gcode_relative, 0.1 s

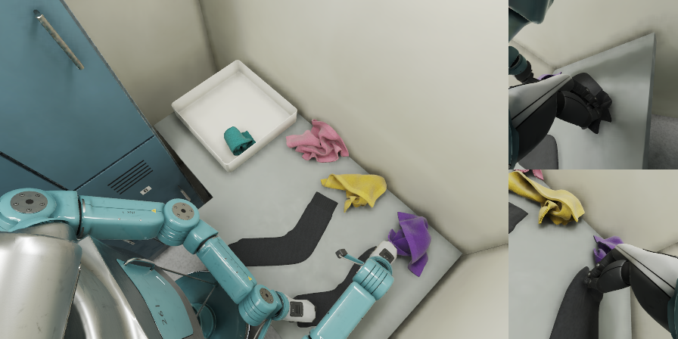R 632 -270 831, 0 1 -100, 100 -4 0, 0, tips 12 45 124, 21 44 123, 1 50 126. L 362 -236 815, 2 -2 -100, -74 67 -3, 0, tips 17 -44 122, 22 -57 125, 5 -54 123. Base. Camera 323 -181 1744, 23 37 -90, 76 -64 -7

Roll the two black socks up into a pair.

T2 M100 (middle) -0.1 1.0 -0.6
